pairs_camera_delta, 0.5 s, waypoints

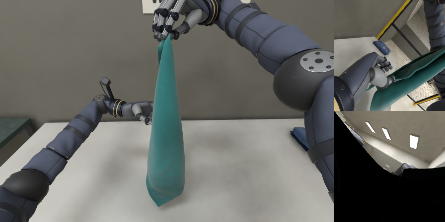R -2 -158 330, -57 82 -8, -48 -41 -78, 0, tips 19 43 125, 21 55 127, 4 47 126, -12 47 121, -28 49 109. L -32 32 512, 63 53 -57, -77 35 -53, 21, tips 15 -30 124, 21 -65 125, 4 -67 125, -13 -66 122, -28 -68 109. Base. Head 0 33. Camera 1438, 0 -84 -54

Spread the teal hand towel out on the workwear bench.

R: position x=+0 y=+0 z=+0 thumb thumb_x=+2 thumb_y=+38 thumb_z=-23 index index_x=-2 index_y=-26 index_z=-12 middle middle_x=+1 middle_y=-11 middle_z=-7 ring ring_x=+0 ring_y=+0 ring_z=+0 little little_x=+0 little_y=+1 little_z=+0 | L: position x=-5 y=+2 z=+3 rotation rx=-0.1 ry=+9.4 rz=+6.0 grip=+5 thumb thumb_x=-1 thumb_y=+4 thumb_z=+0 index index_x=+0 index_y=-2 index_z=+1 middle middle_x=+0 middle_y=-1 middle_z=+0 ring ring_x=+0 ring_y=-2 ring_z=+0 little little_x=+0 little_y=-2 little_z=+0 | base forward=+0 left=+0 turn_left=+0.0
